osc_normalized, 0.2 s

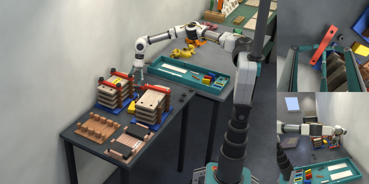R 687 -277 45, 5 20 -98, 21 95 21, 18, tips 0 -21 198, 7 10 196, -7 10 196. Base. Camera 227 1748 1437, 18 -80 -57, -98 -22 0

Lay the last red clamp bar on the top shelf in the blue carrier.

[-0.013, -0.065, 0.297, 0.000, 0.000, 0.000, 0.96, 0.000, 0.000, 0.000, 0.000, 0.000, 0.000, 0.000, 0.000, 0.000, 0.000, 0.000, 0.000]
